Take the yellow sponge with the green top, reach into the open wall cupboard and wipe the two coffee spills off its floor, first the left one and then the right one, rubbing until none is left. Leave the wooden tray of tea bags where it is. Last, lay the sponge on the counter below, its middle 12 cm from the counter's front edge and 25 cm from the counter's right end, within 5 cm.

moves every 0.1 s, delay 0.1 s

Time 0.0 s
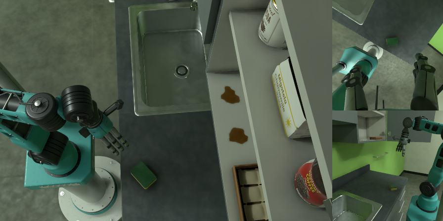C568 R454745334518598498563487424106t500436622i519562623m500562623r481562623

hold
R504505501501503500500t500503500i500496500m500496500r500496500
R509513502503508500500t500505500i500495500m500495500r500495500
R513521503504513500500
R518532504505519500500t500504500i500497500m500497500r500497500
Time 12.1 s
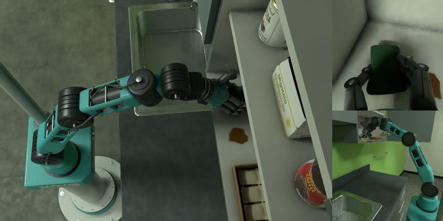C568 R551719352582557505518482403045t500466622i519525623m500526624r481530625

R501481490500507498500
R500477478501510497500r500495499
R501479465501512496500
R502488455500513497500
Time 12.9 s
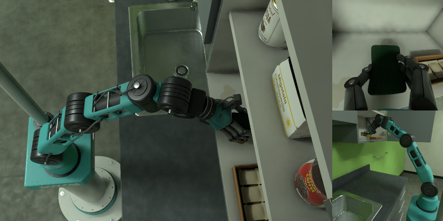C568 R551710325584551483491483402045t500467622i519525623m500526624r481528624

hold
R501501500
hold
hold
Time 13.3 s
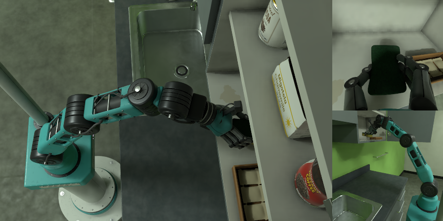C568 R552710323584551482489483402045t500467622i519525623m500526624r481528624

R507505501
R516512501
R522517502
R521517503
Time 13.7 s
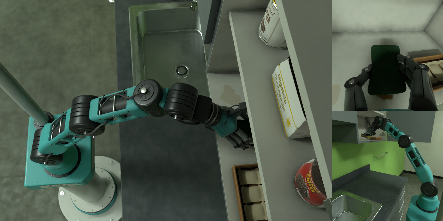C568 R557715323584551482489483402045t500467622i519525623m500526624r481528624

R510514509
R494509515
R480504512
R474503503
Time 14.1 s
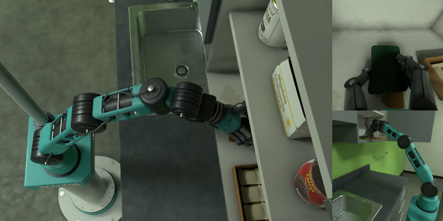C568 R556719328584551482489483402045t500467622i519525623m500526624r481528624

R475501492
R483501483
R496501478
R509500478
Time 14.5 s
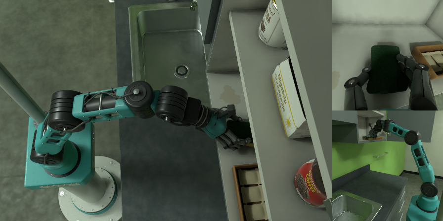C568 R549719322584551482489483402045t500467622i519525623m500526624r481527624

R520500486
R526500496
R524500509
R518500518
